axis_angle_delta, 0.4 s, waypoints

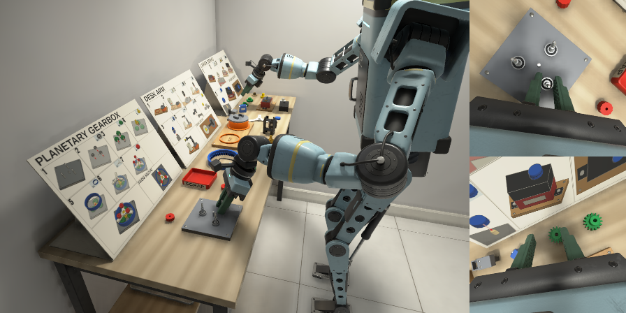R 599 -472 87, 53 -13 -84, -25 -97 0, 45. L 449 446 27, 40 19 -89, 43 -90 0, 21. Base. Camera 234 1082 576, 23 -84 -49, -96 -27 0

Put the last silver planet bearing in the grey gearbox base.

right position: 0.0 0.0 0.0
left position: 0.0 0.0 -0.1; gripper: 3.6
base: 0.0 0.0 0.0
